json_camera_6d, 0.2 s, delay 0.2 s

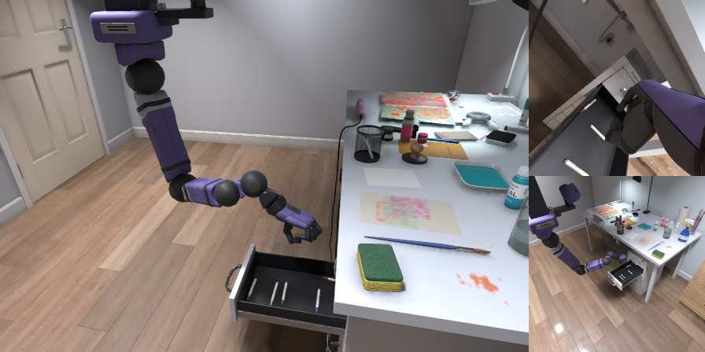R 118 199 1005, 16 95 27, 97 -11 -19, 3, tips 17 32 104, 18 64 105, 7 37 87, -8 32 78, -18 32 71. Base. Camera 803, -2 -88 -47
{"arm": {"position": [0.118, 0.199, 1.005], "rotation": [0.151, -0.294, 0.944, 0.975, -0.113, -0.191], "gripper": 0.003, "thumb": [0.017, 0.032, 0.104], "index": [0.018, 0.064, 0.105], "middle": [0.007, 0.037, 0.087], "ring": [-0.008, 0.032, 0.078], "little": [-0.018, 0.032, 0.071]}, "base": [0.000, 0.000, 0.000]}

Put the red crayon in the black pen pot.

{"arm": {"position": [0.132, 0.260, 1.037], "rotation": [0.209, -0.504, 0.838, 0.978, 0.084, -0.193], "gripper": 0.003, "thumb": [0.017, 0.032, 0.104], "index": [0.018, 0.064, 0.104], "middle": [0.007, 0.037, 0.087], "ring": [-0.008, 0.032, 0.078], "little": [-0.018, 0.032, 0.071]}, "base": [0.000, 0.000, 0.000]}
